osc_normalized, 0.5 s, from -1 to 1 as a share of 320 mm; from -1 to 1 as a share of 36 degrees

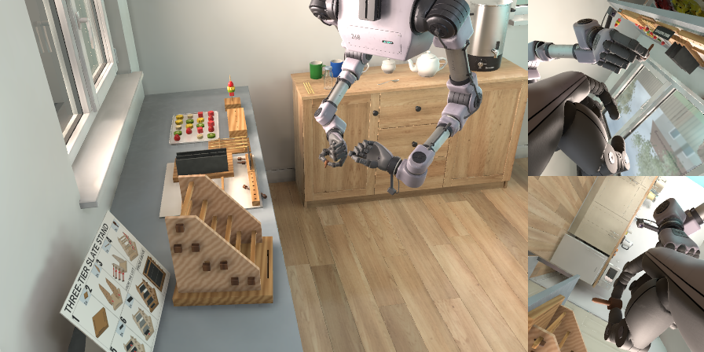R 183 -111 181, 98 0 -18, 0 100 -2, 3, tips 15 33 108, 22 57 109, 5 45 63, -12 43 56, -28 40 51. L 212 17 270, 73 -62 29, 64 77 2, 11, tips 15 -28 108, 22 -65 110, 5 -43 74, -11 -40 66, -27 -38 59. Base. Camera 1474 915 1083, -60 -63 -50, -70 71 -6

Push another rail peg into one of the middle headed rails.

[0.016, -0.031, 0.055, 0.186, 0.045, -0.210, 1.00, 0.000, 0.000, 0.000, 0.000, 0.000, 0.000, 0.000, 0.000, 0.000, 0.000, 0.000, 0.000, 0.000, 0.000, 0.000, 0.000, 0.000, 0.000, 0.000, 0.000, 0.000, 0.78, 0.000, 0.000, 0.000, 0.000, 0.000, 0.000, 0.000, 0.000, 0.000, 0.000, 0.000, 0.000, 0.000, 0.000, 0.000, 0.000, 0.000, 0.000]
